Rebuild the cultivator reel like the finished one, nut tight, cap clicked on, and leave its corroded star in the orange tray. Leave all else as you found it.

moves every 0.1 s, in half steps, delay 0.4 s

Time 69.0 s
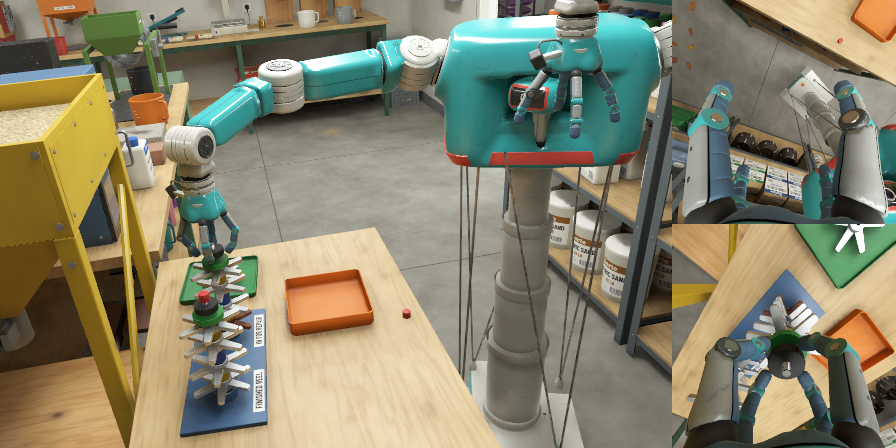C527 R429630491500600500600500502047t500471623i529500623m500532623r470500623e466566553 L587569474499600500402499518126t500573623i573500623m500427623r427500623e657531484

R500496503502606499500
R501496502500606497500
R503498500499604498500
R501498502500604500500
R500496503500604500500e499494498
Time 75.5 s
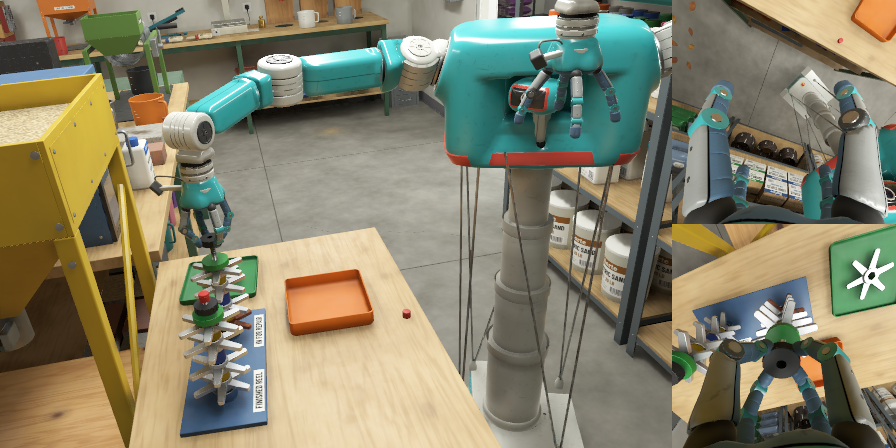C527 R429623492500600500580500560031t500475623i520500623m500520623r476500622e465563555 L587569474499600500402499518126t500573623i573500623m500427623r427500623e657532484

Ri474501485m501477488r521502490
Ri474501485m501477488r521502490
Ri474502485m501478488r521502490
Ri474502485m501478488r521502490
R503496505i474502485m501478488r521502490
R514490517500498500500i474502485m501478488r521502490
R528482532500496500500i474502485m501478488r521502490
R543478550500496500500i474502485m501478488r521502490
R554482562500494500500i473502485m501478489r521502490
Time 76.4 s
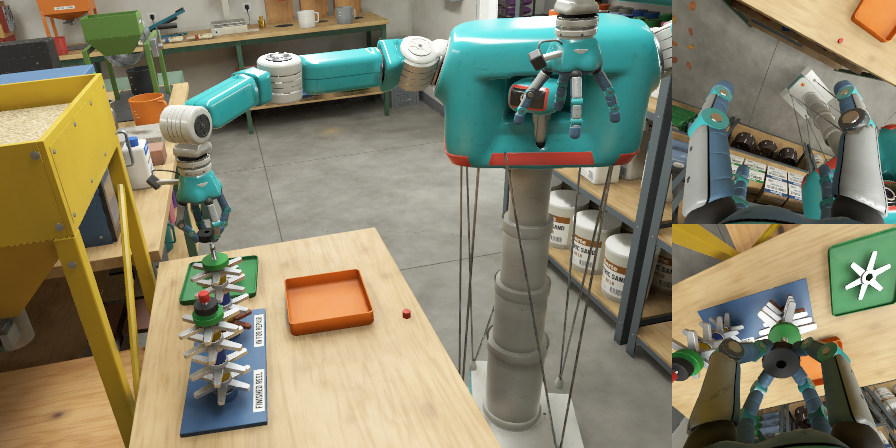C527 R429621492500600500581500559031t500475623i520500623m500520623r476500622e465562555 L587569474499600500402499518126t500573623i573500623m500427623r427500623e657532484

R559500566500492500500i473502485m501478489r521502490
R558522564500492500500i473502485m501478489r521502490
R557542560502492499500i474502485m501478488r521502490
R554556559502492499500i474502485m502478488r521502490
R554564559499492498500i474502485m502478489r521502490
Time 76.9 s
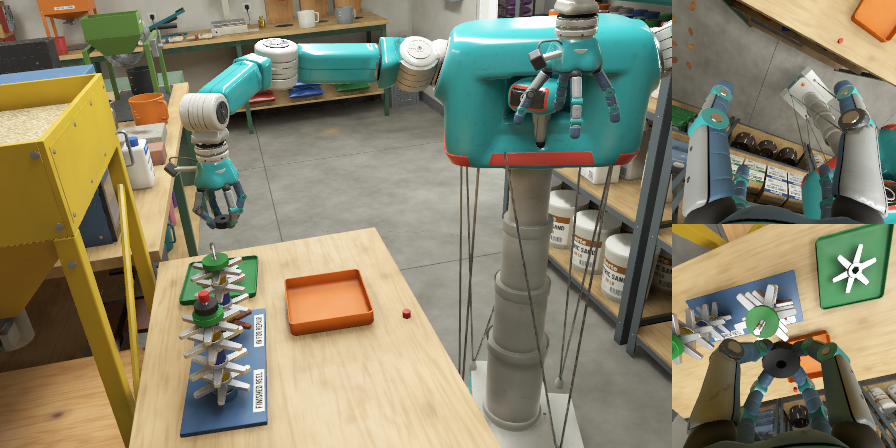C527 R437618501500600500579500562031t500475623i520500623m500520623r476500622e462556570 L587569474499600500402499518126t500573623i573500623m500427623r427500623e657532484

R553566561499492498500i473502485m502478489r521502490
R554568562500492500500i473502485m502478489r521502490
R553566561500492500500i473502485m502478489r521502490
R553566561500492500500i473502485m502478489r521502490
R554568559500492500500i473502485m502478489r521502490
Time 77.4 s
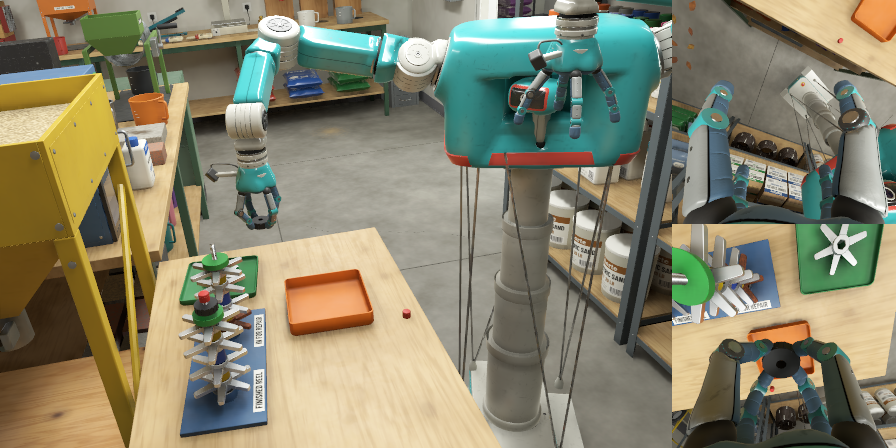C527 R452630518500600500574500568031t500475623i520500623m500520623r476500622e464548585 L587569474499600500402499518126t500573623i573500623m500427623r427500623e657532484

R554566559500492500500i473502484m502478488r521502490
R553566561500492500500i473502484m502478488r521502490
R553566561501492502500i473502485m502478489r521502490
R552566559501492502500i473502485m502478489r521502490
R548562554500492500500i473502484m502478488r521502490
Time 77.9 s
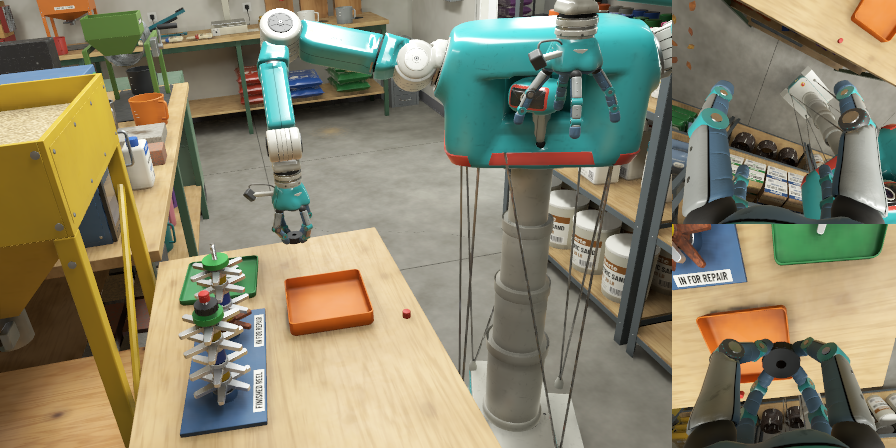C527 R467649534500600500568500573031t500475623i520500623m500520623r476500622e464546589 L587569474499600500402499518126t500573623i573500623m500427623r427500623e657532484

R542556549500492500500i473502484m502478488r521503490
R530554535i473502484m502478489r521503490
R518552522500496500500i473502484m502478489r521503490e495548486
R509544509i473502484m502478489r521503490
R503532500i473503484m502478489r521503490
